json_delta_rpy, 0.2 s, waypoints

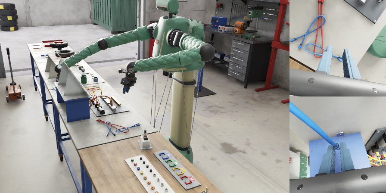R 962 -299 906, -7 65 -75, -99 -10 1, 12. L 657 417 1096, 12 -31 -94, -93 -36 0, 22. Base. Camera 1395 2230 1866, -41 -83 -38, -90 43 2

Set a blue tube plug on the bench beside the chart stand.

{"right": {"position": {"x": 0.7, "y": 1.4, "z": -30.5}, "rotation": {"roll": 0.7, "pitch": -0.1, "yaw": -0.5}, "grip": 0.00}, "left": {"position": {"x": -0.4, "y": -0.4, "z": 0.3}}, "base": {"forward": -0.1, "left": 0.0, "turn_left": 0.0}}
